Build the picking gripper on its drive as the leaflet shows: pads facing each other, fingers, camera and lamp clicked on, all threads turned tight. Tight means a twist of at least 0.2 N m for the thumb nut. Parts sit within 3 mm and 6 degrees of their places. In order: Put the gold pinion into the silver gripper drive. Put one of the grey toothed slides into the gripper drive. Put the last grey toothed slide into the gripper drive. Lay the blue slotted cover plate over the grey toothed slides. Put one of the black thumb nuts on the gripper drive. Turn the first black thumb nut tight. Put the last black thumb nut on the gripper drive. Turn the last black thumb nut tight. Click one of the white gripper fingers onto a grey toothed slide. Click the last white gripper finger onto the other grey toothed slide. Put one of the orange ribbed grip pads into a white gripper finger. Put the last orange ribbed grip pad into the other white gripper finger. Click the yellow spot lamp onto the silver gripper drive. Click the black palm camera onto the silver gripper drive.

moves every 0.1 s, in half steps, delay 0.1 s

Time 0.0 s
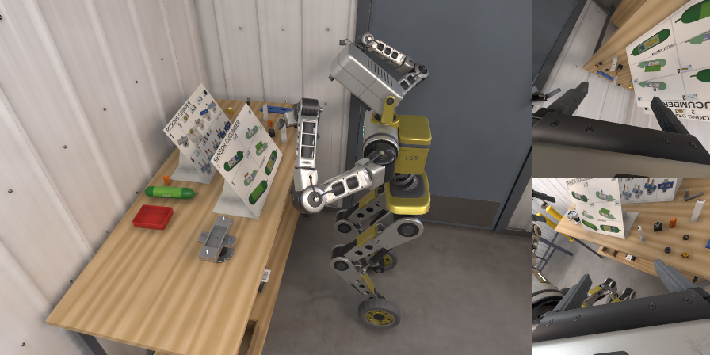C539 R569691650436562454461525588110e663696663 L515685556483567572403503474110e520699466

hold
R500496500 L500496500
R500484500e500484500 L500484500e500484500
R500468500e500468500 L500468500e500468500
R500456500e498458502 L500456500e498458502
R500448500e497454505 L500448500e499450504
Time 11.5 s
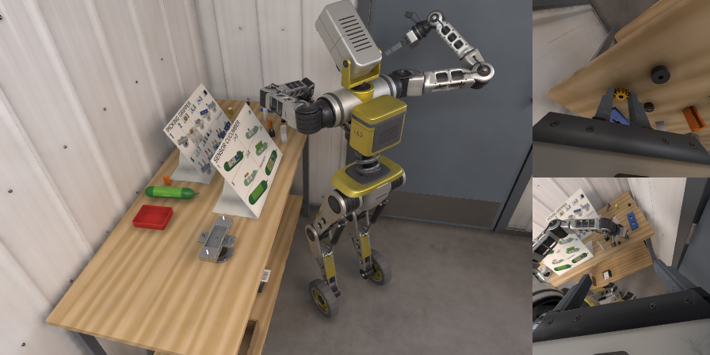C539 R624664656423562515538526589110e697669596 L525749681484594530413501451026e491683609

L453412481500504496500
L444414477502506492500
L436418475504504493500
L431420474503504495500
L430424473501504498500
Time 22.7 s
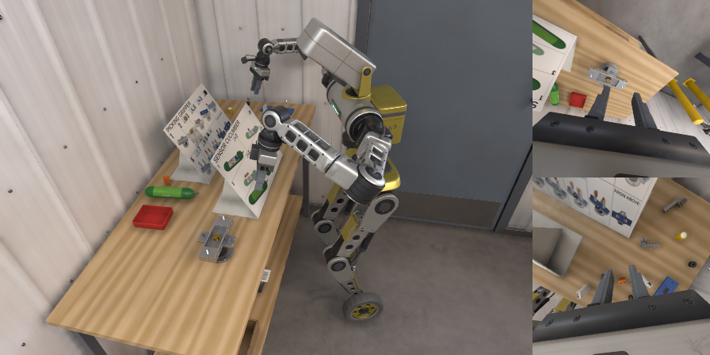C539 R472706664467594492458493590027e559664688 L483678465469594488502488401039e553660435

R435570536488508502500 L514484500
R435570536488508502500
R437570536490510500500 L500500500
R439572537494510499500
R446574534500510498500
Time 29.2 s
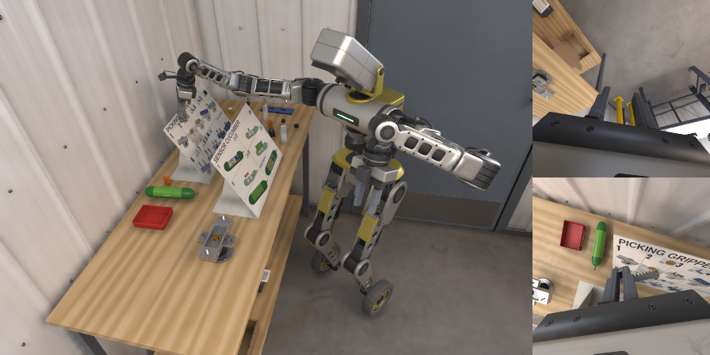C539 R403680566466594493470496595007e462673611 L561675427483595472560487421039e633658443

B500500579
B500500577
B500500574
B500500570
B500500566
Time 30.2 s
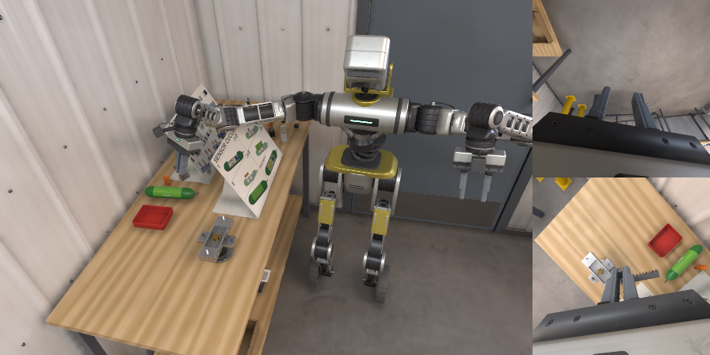C539 R421680483473594478429496571007e452673552 L626675433498595468590487458039e681658479

B500500525
B500500517
R499500502 L498500499 B500500508
hold
hold
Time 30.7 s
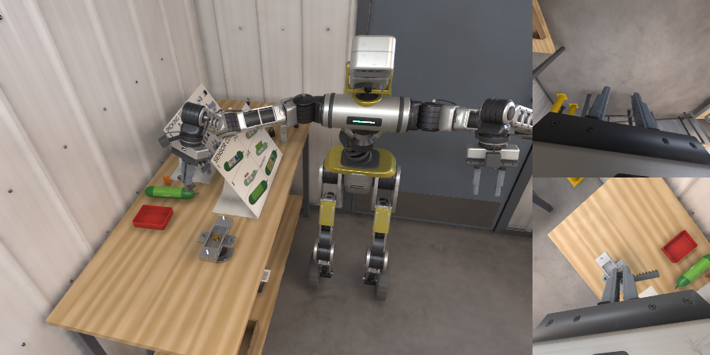C539 R427680472474594475425497566007e453673541 L634676436501595468593487464039e687658488

hold
hold
R505502495500504500500
R509508487500510498500
R518516479501520498500e506494484
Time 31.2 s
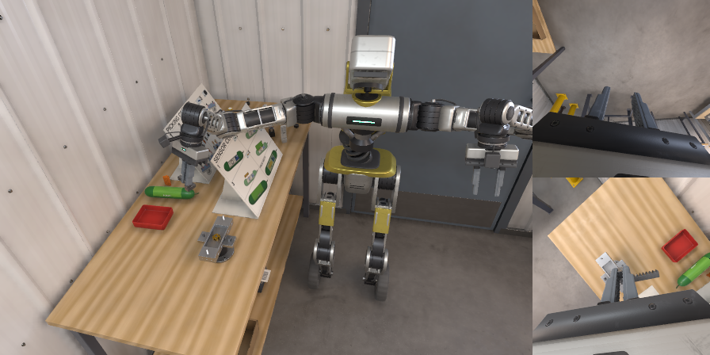C539 R427681472474594476426497567007e453673541 L634675436501595468593487464039e687658488

R522524472503528495500e507488480
R524532470501532496500e507490480
R522540472501534496500e509504477
R519544477501536498500
R518546479501536498500
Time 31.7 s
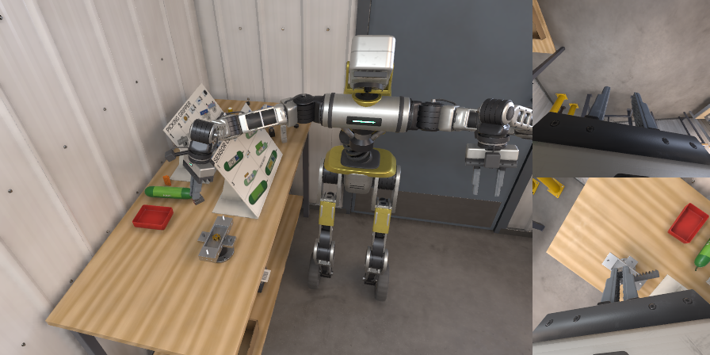C539 R433690464472595485448499585007e455672536 L634676436501595468593487464039e687658488

R514550482500536498500
R511552487500536500500
R510554489500534500500
R508554492500534500500
R507554494500534502500
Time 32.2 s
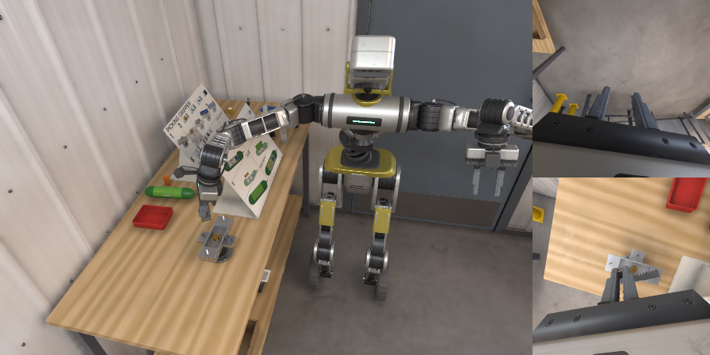C539 R436704460470595495480499598007e458678530 L634675436501595468593487464039e687658488

R505554497500536502500
R503556497500536502500
R502556500499534504500
R502552501499532504500
R500548502499530504500
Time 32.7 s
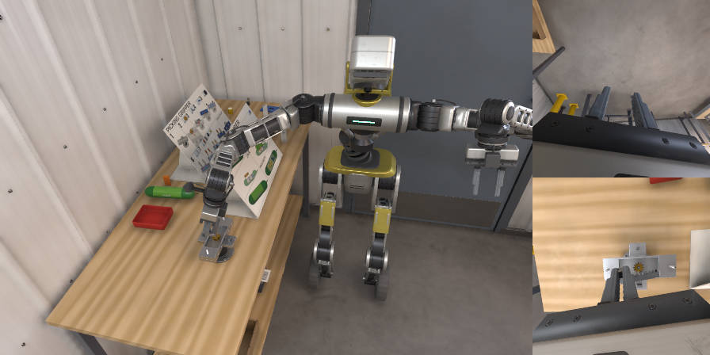C539 R437721459467594506517499599007e461685526 L634675436501595468593487464039e687658488

R500538500500520502500
R500526500500508500500
R500512502
R500504502
R500500500500500500500
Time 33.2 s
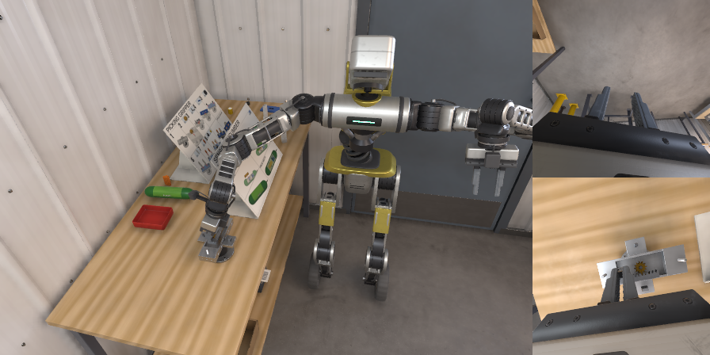C539 R437728460467594509526500597007e462688525 L634675436501595468593487464039e687658488

hold
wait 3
R503504495
R506510492
R505510495
R501508498
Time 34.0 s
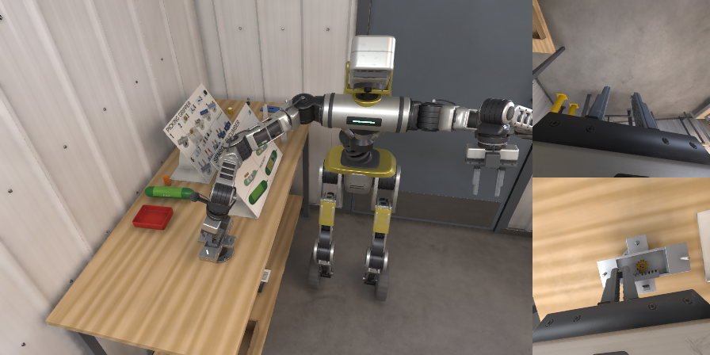C539 R438729458467594509526500597007e462688525 L634676436501595468593487464039e687658488

R500506500
R500506500
R500506500
R500506500
R500506500
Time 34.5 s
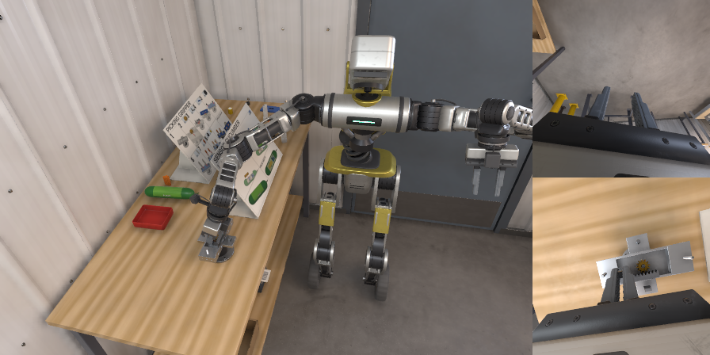C539 R438731458467594509526500596007e463689524 L634675436501595468593487464039e687658488

R500508500
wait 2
R500504500
R500500500
R498498500
R498500500
hold
R501500498
R503500497
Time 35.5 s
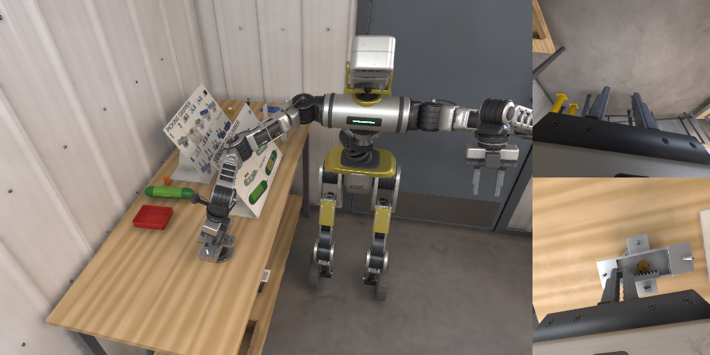C539 R438731458467594509526500597007e463689524 L634675436501595468593487464039e687658488

hold
R504500501
R503500503
R499500504
R497500505
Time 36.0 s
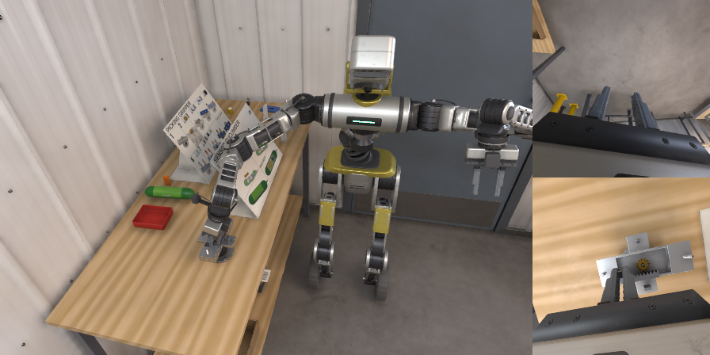C539 R438731458467594509526500597007e463689524 L634675436501595468593487464039e687658488

R496500501
R496500499
hold
R501502498
R504504499
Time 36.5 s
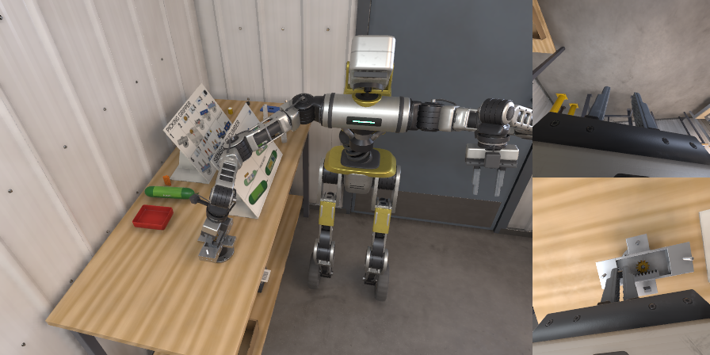C539 R438731459467594509526500596007e463689525 L634675436501595468593487464039e687658488

R502504500
hold
hold
hold
R502504500
R502508500
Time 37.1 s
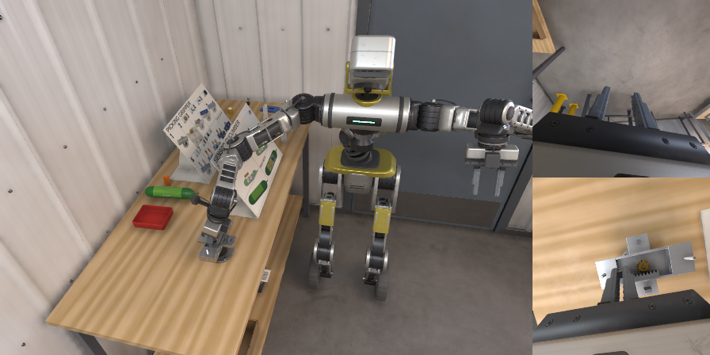C539 R438732458467594509526500597007e463690525 L634675436501595468593487464039e687658488

R502510500
R500510500
hold
hold
hold
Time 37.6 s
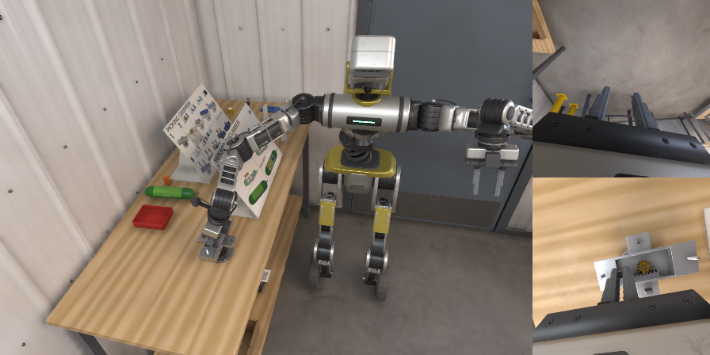C539 R438734458467594509526500597007e463690525 L634675436501595468593487464039e687658488

R500502500500500500520
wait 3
R500500500
hold
hold
R500484500
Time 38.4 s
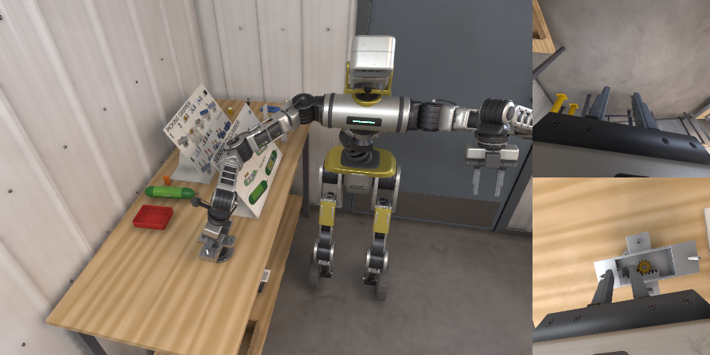C539 R438734458467594509526500597027e463690525 L634675436501595468593487464039e687658488

R500466500
R500438500
R500416500
R500400500
R500394500e501438487
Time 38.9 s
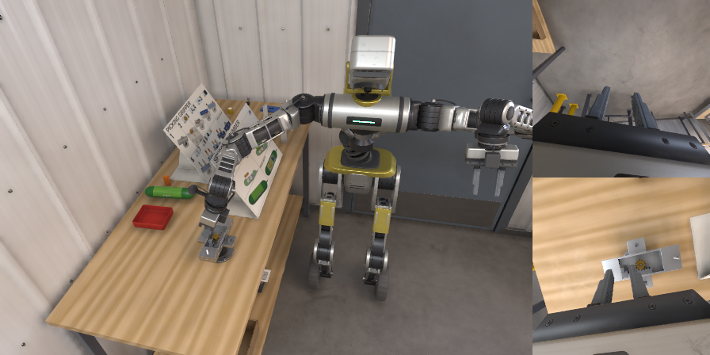C539 R438719458467594509526500597027e462685524 L634675436501595468593487464039e687658488

R502390500e504422489 Le500500500
R500390500e509418487
R500396500e514418490
R500406500e519422493
R500428500e519440493
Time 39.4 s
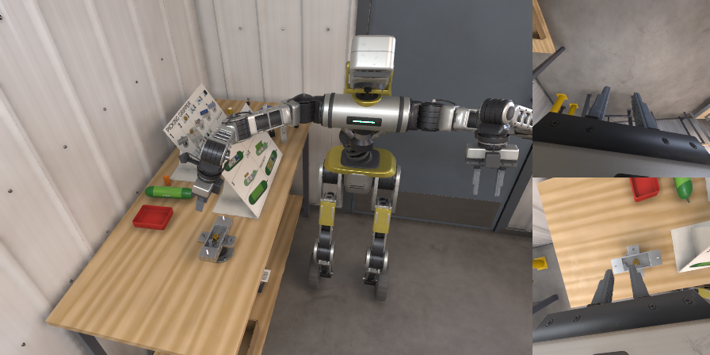C539 R438687458467594509526500597027e465661520 L634675436501595468593487464039e687658488

R498454500e515462494
R498480500e506482501
R500494500
hold
hold
B500500501
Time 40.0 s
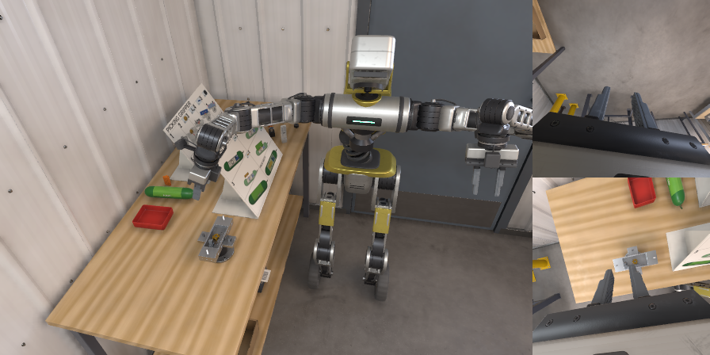C539 R438680458467594509526500597027e467655520 L634675436501595468593487464039e687658488

B500500511
B500500528
R503500497 B500500542
L504500501 B500500547
L502500502 B500500540
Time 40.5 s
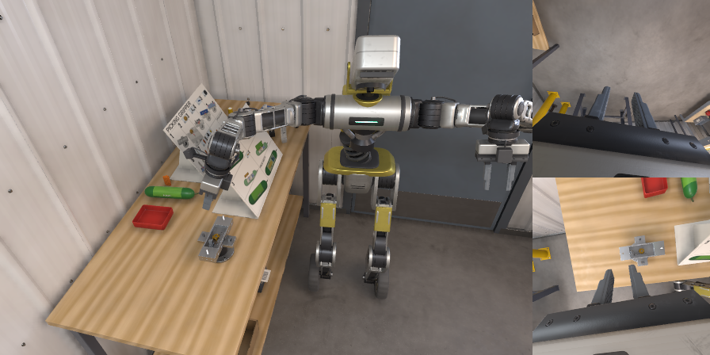C539 R451680443466594505515500599027e473655507 L648676443504595468596487475039e695658500

B500500524
B497500507
R496502502 L496500498 B488500499
B475500498
B462500499
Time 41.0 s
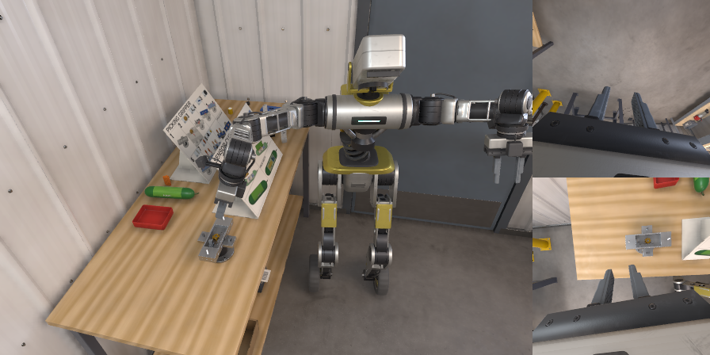C539 R456681442466594504511499599027e476655508 L653676450506595468597487479039e698658510

B452500500
B445500500
B440500500
R500498500 B439500500
B440500500
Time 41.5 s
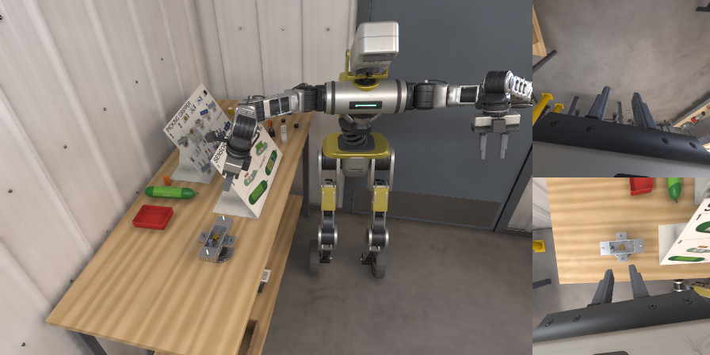C539 R459681470466594504511500599027e478655532 L656676478506595468597487479039e700658533

B445500499
B452500499
B462500500
B473500500
B486500500
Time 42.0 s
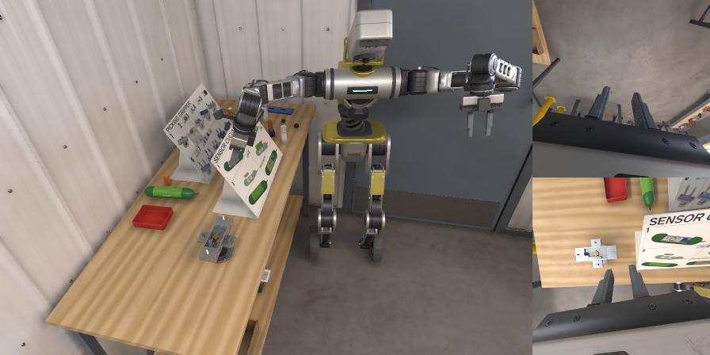C539 R462680498465594504511500599027e481655563 L659675506505594468597487479039e704658565

B497500497
B501500488
B501500474
R496500504 L498498500 B500500460
B499500449
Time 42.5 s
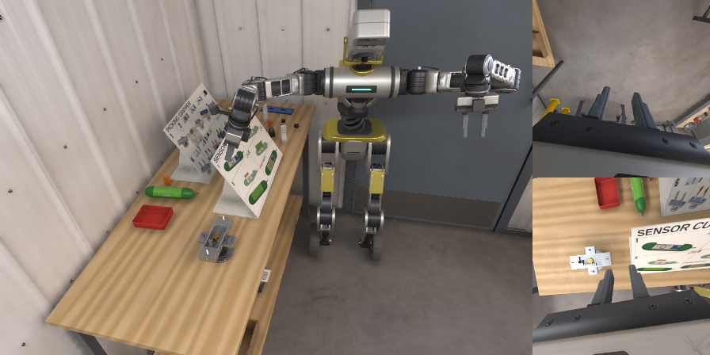C539 R453680508466594507519500598027e477655572 L650675501503595468595487472039e699658557

L498500498 B499500440
R498500502 L498500500 B500500434
B500500429
L498500501 B500500427
B500500428
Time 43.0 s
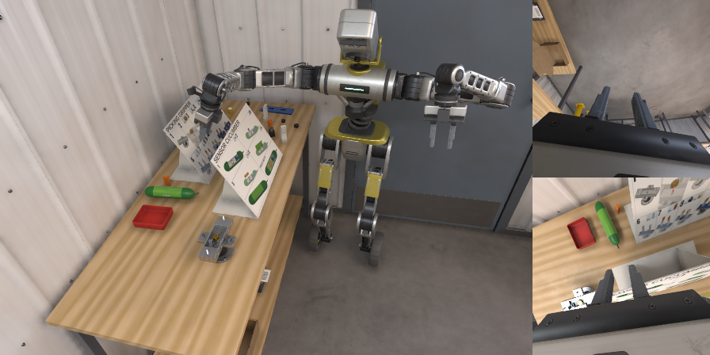C539 R428680547469594515543500590027e468655602 L617676489495595468585487448039e678658530

B500500432
B500500438
B500500446
B500500457
R500500497 L502500499 B500500469
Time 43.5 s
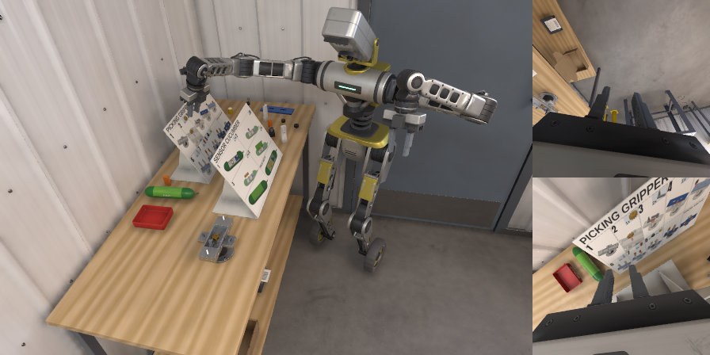C539 R416680583473594521561500579027e466655626 L588675486488595470572487432039e659658515

B500500482
R502500496 L504500499
hold
hold
hold
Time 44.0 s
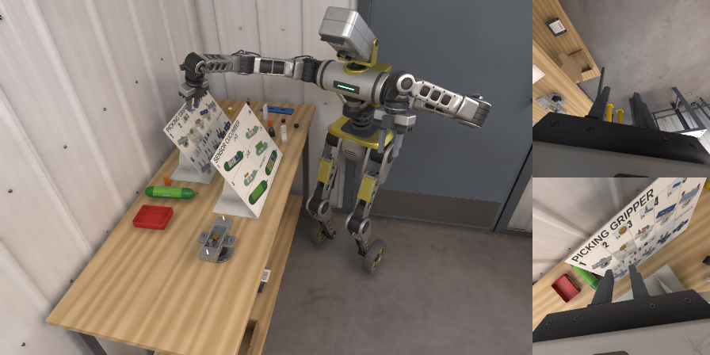C539 R414680590474594523565500576027e467655633 L582675486487595470569487429039e652658510

hold
R498500514499496498500
R498502532499490498500
R496504562496482498500
R495506583493474495500
R492506596492472496500
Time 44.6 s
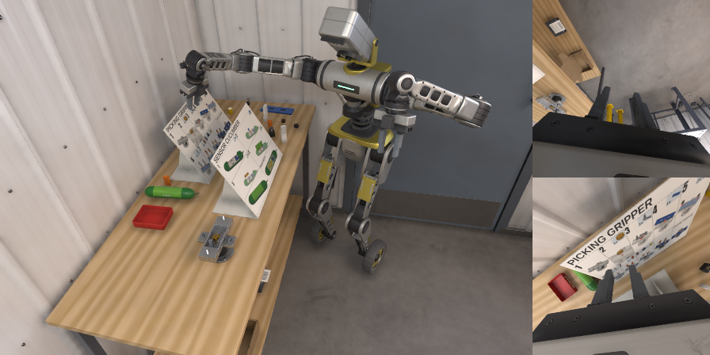C539 R414681600473595518556501583027e464659649 L582676486487595470569487428039e652658510

R490508600492470499500
R491508601491468502500
R493506603494468502500
R493506603498470504500
R491506604501470504500
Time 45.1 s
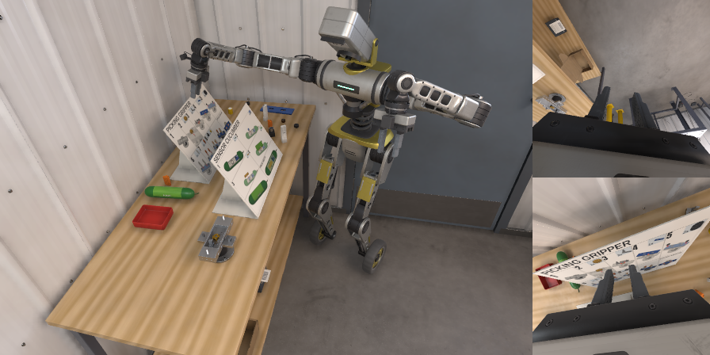C539 R412683625469595504532507594027e468665673 L582675486487595470569487428039e652658510

R490506606507470505500
R491506607511472504500
R492506606515474503500
R492506606520474502500
R492506609520472499500
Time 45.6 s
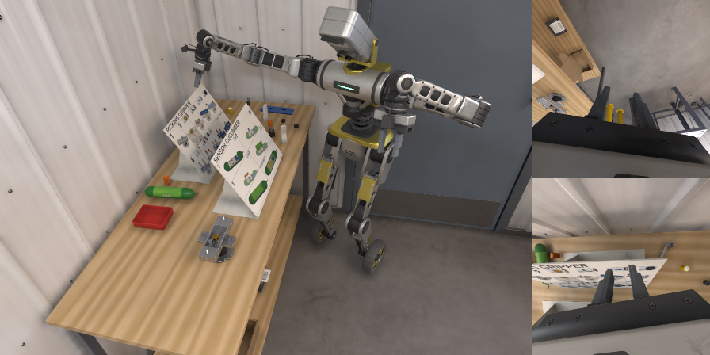C539 R409685654465594501505500600027e477671692 L582675486487595470569487428039e652658510

R492506609519472498500
R492510606516472498500
R494516605515472496500e520514522
R495532599509472493500e518518519 Le496502498
R494550589504470492500
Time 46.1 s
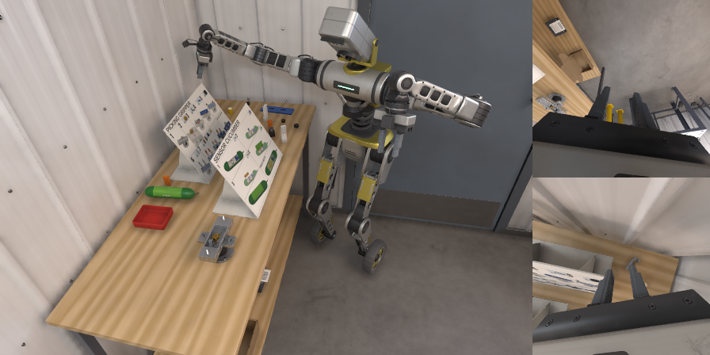C539 R407688687466594507475484596027e484676701 L582676486487595470569487428039e652658510

R496568575499470493500
R499584560494468492500
R498592542489468493500
R498598530486468496500e513516510
R501602520485468497500e508522504
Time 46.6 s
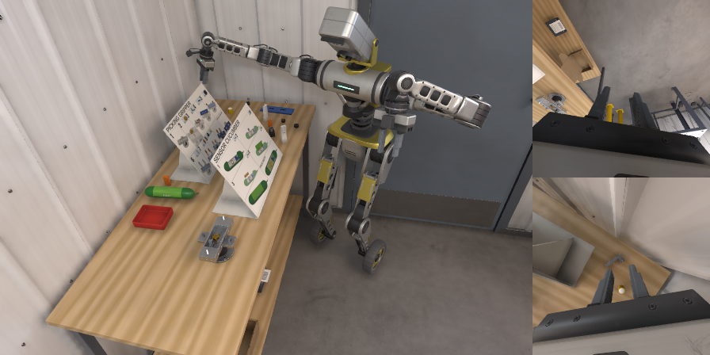C539 R406707703473596495450490586027e489679705 L582675486487595470569487428039e652658510

R502602512484468500500
R501598504488470502500
R500590500491472505500
R500566500495480504500
R501540502498492501500
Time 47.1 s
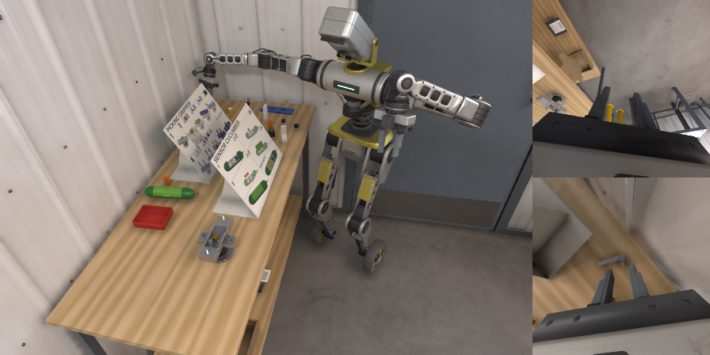C539 R406735706477594476427500568027e490683705 L582675486487595470569487428039e652658510

R500518500
R500506500500498500500
hold
R499500498
hold
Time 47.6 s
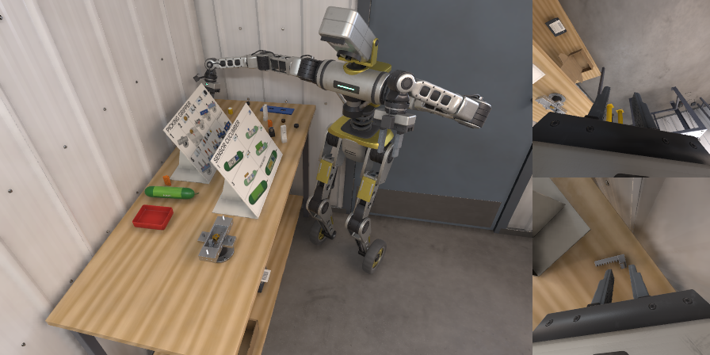C539 R407741706478594474424500565027e489683704 L582675486487595470569487428039e652658510

hold
hold
R496510495
R491522492498498501500
R491536492498496501500
R493544495e485508484
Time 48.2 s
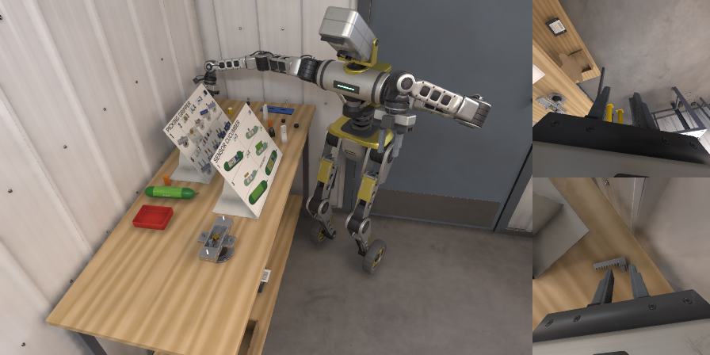C539 R405744705478594473423500564027e487683703 L582675486487595470569487428039e652658510

R496538498
R500526500
R501512502
hold
hold
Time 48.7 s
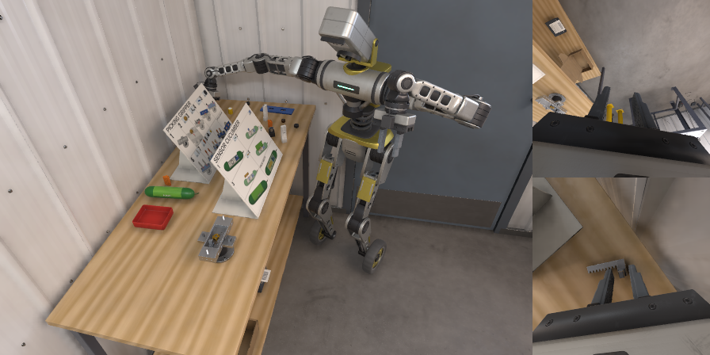C539 R405752705478594473423500563027e485685700 L582675486487595470569487428039e652658510

hold
hold
R500500500500500500473
hold
hold
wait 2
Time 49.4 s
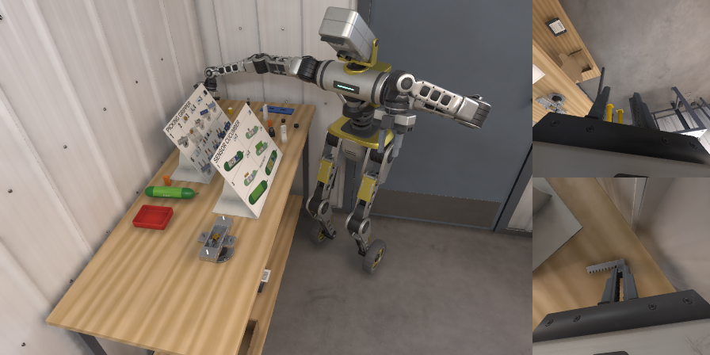C539 R405752705478594473423500563007e485685700 L582675486487595470569487428039e652658510

hold
R499486498
R499468498
R502440499502502499500
R503414500502504499500e515494516
R503400500504506499500e513494513
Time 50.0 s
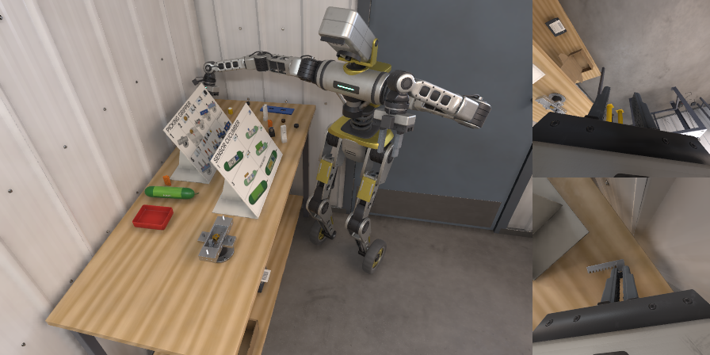C539 R405739705478594475423500564007e487683703 L582675486487595470569487429039e652658510

R503396498506508501500e509490511
R505396496508508501500e505488506
R505396493511506501500e496488498
R507396489512506503500
R508396488512508503500
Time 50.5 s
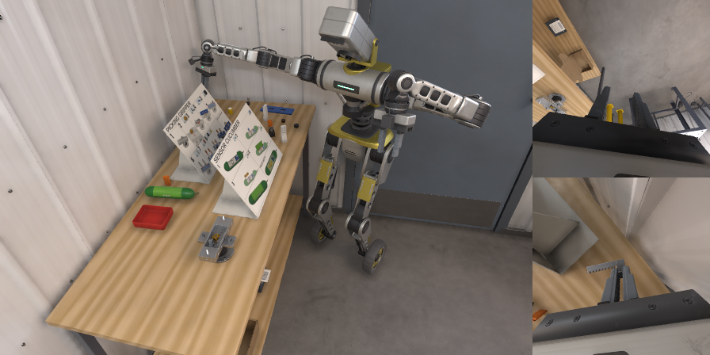C539 R406713704476596483428493569007e488681704 L582675486487595470569487428039e652658510

R512396486514508504500
R515398480517508505500
R520400477515508503500
R522408473512506503500
R518436478508504504500
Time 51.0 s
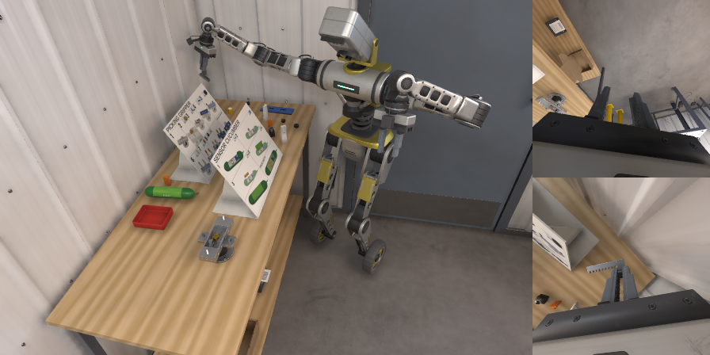C539 R410685700471596499434481572007e485676701 L582675486487595470569487429039e652658510

R513462482504504502500e500484500 Le501500502
R512474486503502500500e509476508 Le501498502
R510474484504502502500e511474507
R510472484e509474505
R512474486501502502500e509476505
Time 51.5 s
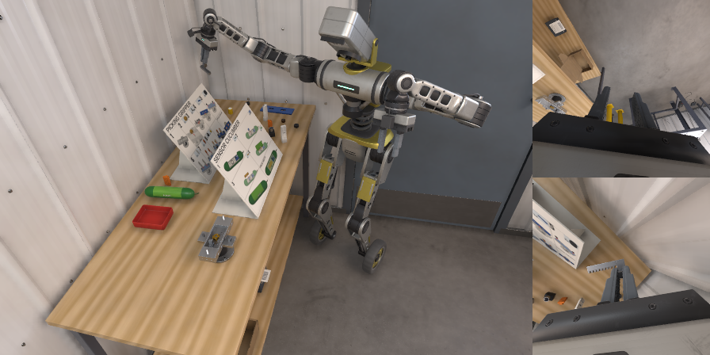C539 R414675695469595504436476573007e485671701 L582675486487595470569487428039e652658510

R515474483503502500500e513476507
R530462464504504502500e519464511
R546450443502506503500e527450514
R559460427501504502500e530454515
R566478422498504501500e532460515
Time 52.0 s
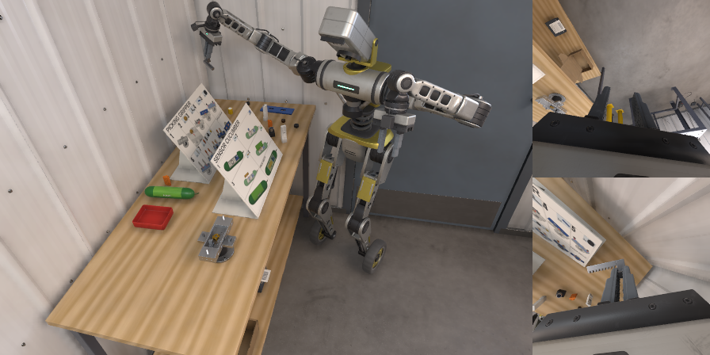C539 R424664682467594508440472575007e491658704 L582675486487595470569487428039e652658510

R566494419494506499500e534462514
R568504418492504499500e537456511
R568510418490504497500e542452510
R568516418486504496500e542448505
R568520418483504495500e544448501
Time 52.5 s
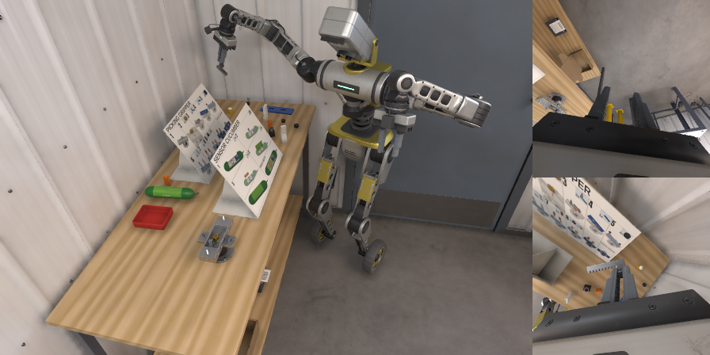C539 R441665662468595505443477579007e499649707 L582675486487595470569487429039e652658510

R569522417482504494500e533458497
R569524417482502494500e512480496
R568526418481502492500e498494494
R566528419483504491500e488498492
R566528419483504491500e480500488
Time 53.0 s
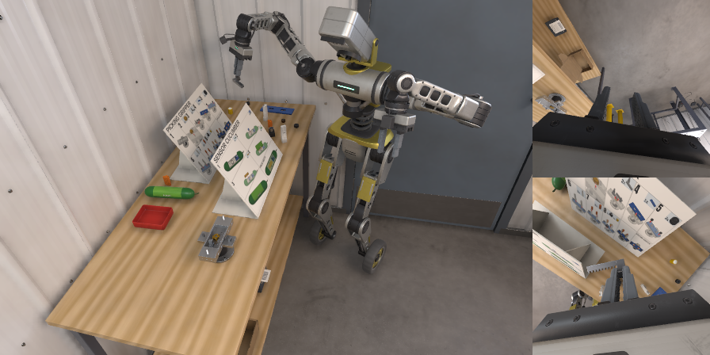C539 R461672637474596490445494583007e504639705 L582675486487595470569487429039e652658510

R565530418484504492500e472502484
R566532419485504491500
R564532420487504493500
R564532420488504494500
R564534420489504493500
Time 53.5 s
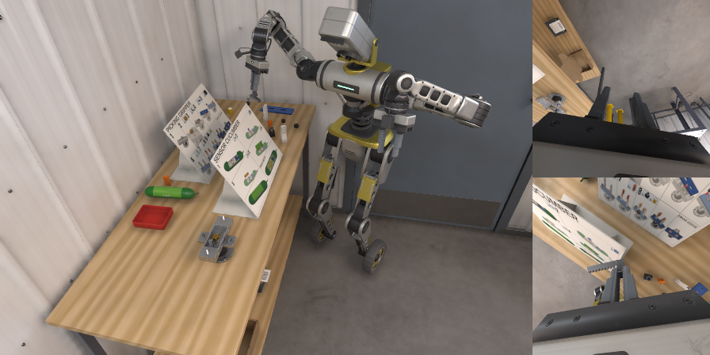C539 R478680617479596481448506585007e499636700 L582675486487595470569487429039e652658510

R563534422492504493500
R563534422493504495500
R563536425495504497500e488450415
R559534427495506497500e470470408
R553532432e466484409
